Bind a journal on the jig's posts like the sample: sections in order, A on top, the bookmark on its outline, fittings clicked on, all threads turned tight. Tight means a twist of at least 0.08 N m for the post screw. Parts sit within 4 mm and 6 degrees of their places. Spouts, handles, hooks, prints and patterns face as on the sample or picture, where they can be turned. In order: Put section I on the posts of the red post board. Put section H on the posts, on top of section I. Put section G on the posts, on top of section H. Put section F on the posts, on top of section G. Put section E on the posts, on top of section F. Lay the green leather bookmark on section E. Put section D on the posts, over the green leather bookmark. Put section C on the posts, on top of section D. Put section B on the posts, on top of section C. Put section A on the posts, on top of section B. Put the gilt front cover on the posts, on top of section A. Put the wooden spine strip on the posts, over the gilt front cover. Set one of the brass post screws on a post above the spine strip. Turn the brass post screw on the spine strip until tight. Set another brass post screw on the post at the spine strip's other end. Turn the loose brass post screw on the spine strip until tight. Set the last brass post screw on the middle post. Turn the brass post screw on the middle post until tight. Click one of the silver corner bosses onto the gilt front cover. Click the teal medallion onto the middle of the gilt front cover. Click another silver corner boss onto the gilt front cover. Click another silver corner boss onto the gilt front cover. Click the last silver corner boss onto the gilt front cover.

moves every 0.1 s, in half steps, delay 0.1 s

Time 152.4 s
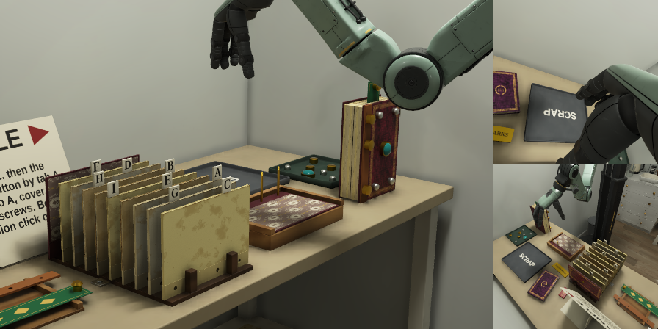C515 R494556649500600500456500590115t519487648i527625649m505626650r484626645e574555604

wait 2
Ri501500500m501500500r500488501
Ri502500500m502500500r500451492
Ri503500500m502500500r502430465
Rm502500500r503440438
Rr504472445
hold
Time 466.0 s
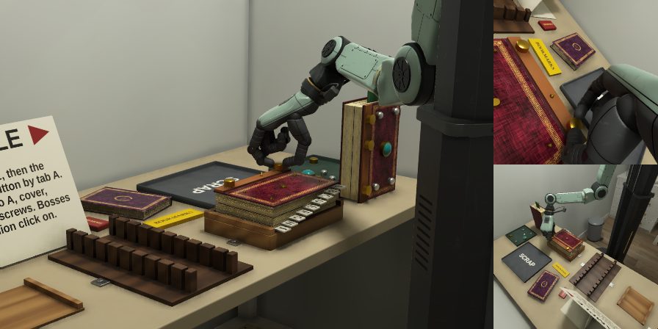C515 R518611661500600499403500526006t522538628i525573630m508553577r487550568e574549576

R502502499502560499500
R502504499503556500500
R502504499503554500500
R502504499502552499500
R502504499502550499500
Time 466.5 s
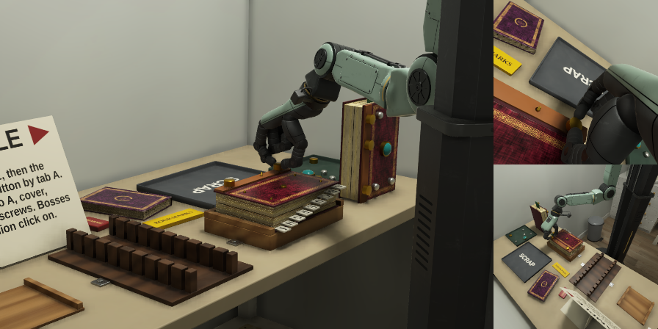C515 R518611660500600499437500578006t522538628i525573631m508554576r486552568e578551562

R502504499500548500500
R502504499500548500500
R502504499500550497500
R500504497500550497500
R500504497500552497500
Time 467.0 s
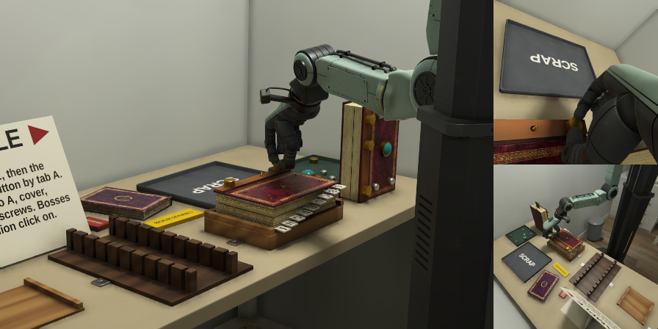C515 R519611660499600499475500597006t522538628i525573630m508554576r486552568e578551560

R500504497499554498500
R500504497499558498500
R499504498499562498500
R499504498500566497500
R499504498500572497500
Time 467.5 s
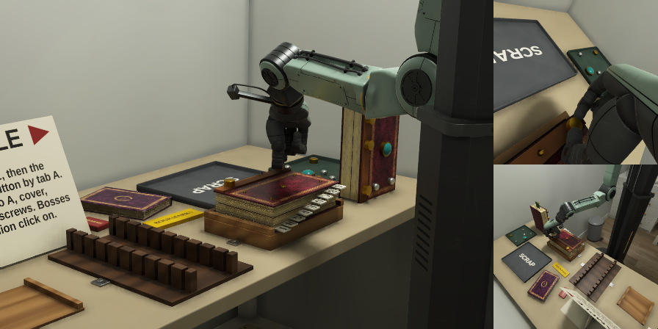C515 R519611659498600500528501596006t522538628i525573630m508554576r486552568e572551565

R499504498499578498500
R499504498497582497500
R499504498497582497500
R499504498497582500500t503508498
R499502498497582500500
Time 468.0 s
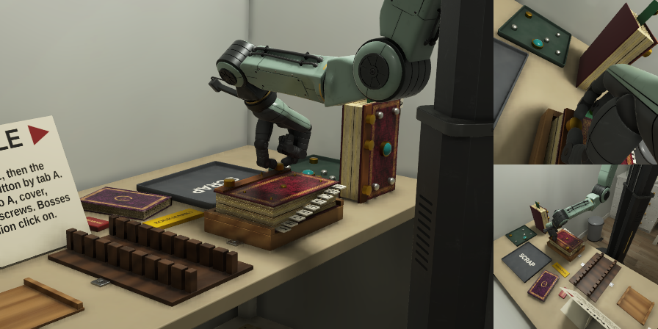C515 R518611659499600501589501545006t522538628i525573630m508554576r486552568e554544582

R497502500496570498500
R497502500496554498500
R498502501497538497500
R500502500499524498500
R500502500497512500500
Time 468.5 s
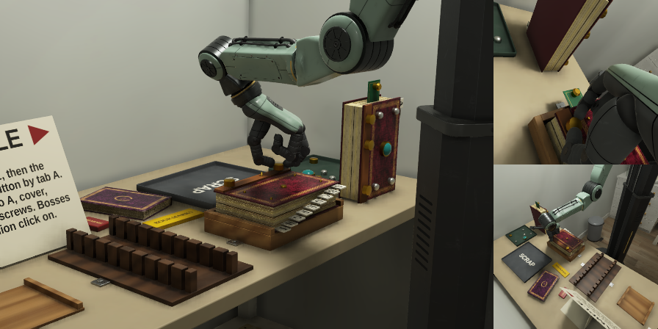C515 R518611658499600501600501495006t523538628i525573630m508554576r486552568e545538593

R501502502497504500500
hold
hold
Rt501505499i500495497
Rt500501500i500499500
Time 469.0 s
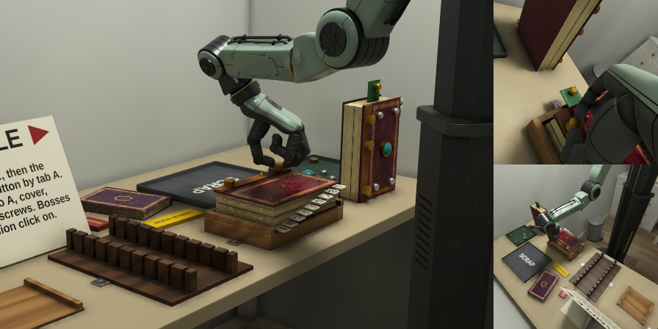C515 R518611658499600501599501489006t523538628i525573630m508554576r486552568e544537595

Rt500499500i500501500
hold
Rt500499500i500501500
Rt500498500i500501500
R500502500t501497501i500503500
Rt501497500
hold
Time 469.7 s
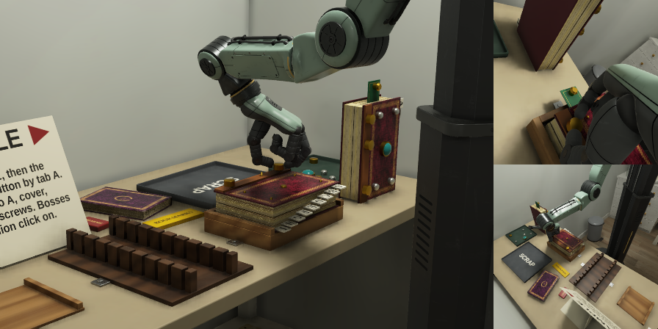C515 R518611659500600501599500490011t522535628i524575631m508554576r486552568e544536595

Ri500502500m500499503r500499502
Rt499501500i499501500m500499507r500497507
R500500500500496500500m500498509r500497508
R500500500500486500500m500499508r500498508
R502500499500476500500m500500506r500499505
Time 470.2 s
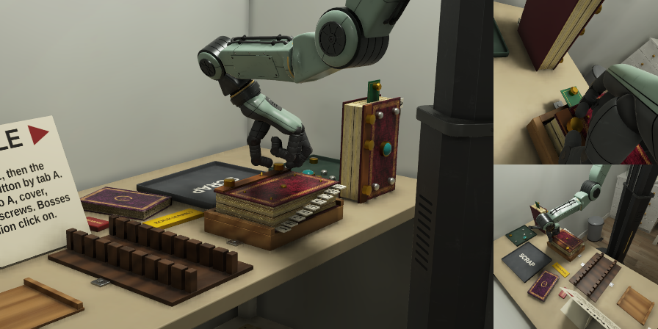C515 R518612659500600500600500491012t523534628i523578631m508552583r487549574e544536595

R503500500500462500500m500501504r500500503
R503500500500442500500r500500502
R503500500500426500500
R503500500501422502500
R504500502503422500500
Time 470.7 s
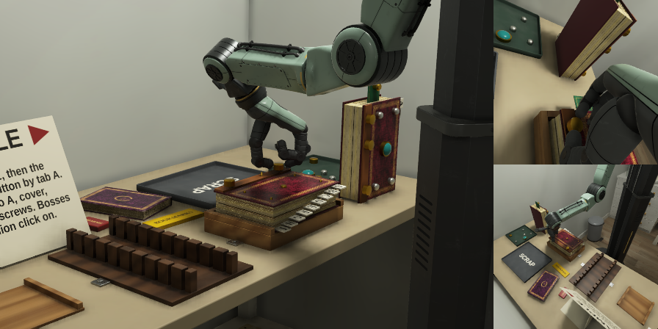C515 R518612659499600499591501542012t522534628i523578631m508552589r487548579e555545581

R503500503503422500500
R501502502501424502500
R501502502501426502500
R500500503501426502500
R500500503501430502500
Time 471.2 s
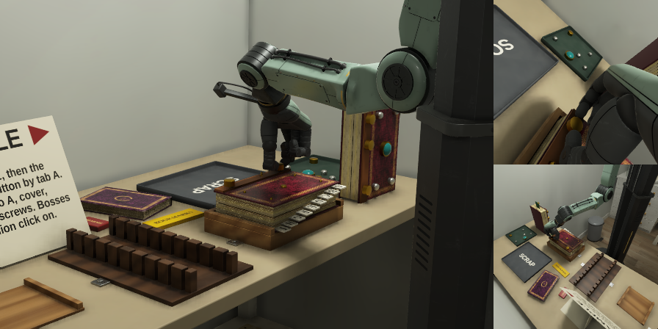C515 R519612659500600499539501592012t522534628i523578631m508552589r487548580e571551566

R501500502501436502500
R501500502501442502500
R500500503501446502500
R498500504501448502500
R498502501501450502500
